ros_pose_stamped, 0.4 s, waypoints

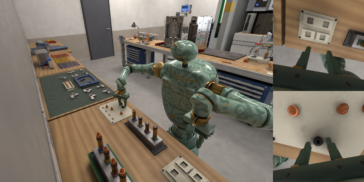R 404 -329 25, 1 0 -100, 50 -86 0, 41. L 424 339 209, 0 -1 -100, 1 -100 1, 40. Base. Camera 865 565 700, -49 -73 -48, -82 57 -2
right_pose: {position: {x: 0.4044, y: -0.3292, z: 0.0251}, orientation: {x: -0.965, y: -0.262, z: -0.003, w: 0.001}}
right_gripper: {position: 0.0405}
left_pose: {position: {x: 0.4237, y: 0.3390, z: 0.2088}, orientation: {x: 1.000, y: 0.004, z: -0.001, w: 0.005}}
left_gripper: {position: 0.0403}
base: {forward: 0.0000, left: 0.0000, turn_left: 0.000}

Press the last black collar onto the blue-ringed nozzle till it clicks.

right_pose: {position: {x: 0.4044, y: -0.3285, z: 0.0158}, orientation: {x: -0.966, y: -0.257, z: -0.004, w: 0.003}}
left_pose: {position: {x: 0.4237, y: 0.3389, z: 0.2085}, orientation: {x: 1.000, y: 0.000, z: 0.000, w: 0.000}}
base: {forward: 0.0005, left: -0.0004, turn_left: 0.000}
